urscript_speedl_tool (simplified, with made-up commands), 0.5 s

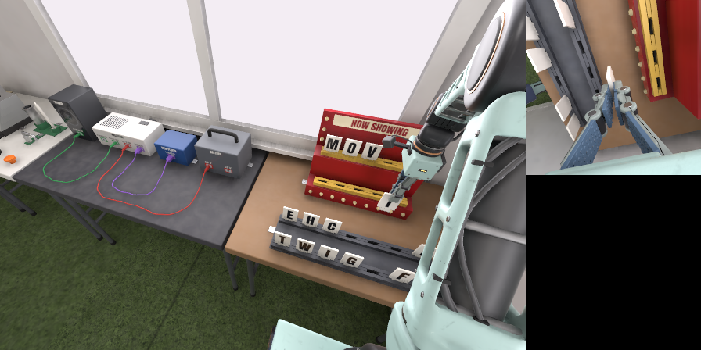R 392 551 427, 0 100 0, 32 0 95, 5. Base. Camera 750, 0 74 68, 100 0 0

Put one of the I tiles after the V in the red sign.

speedl(in_tool([0.004, 0.189, -0.131, 0.00, 0.00, 0.00]), a=5)
rq_move(255)
set_base([0.000, 0.000, 0.000])
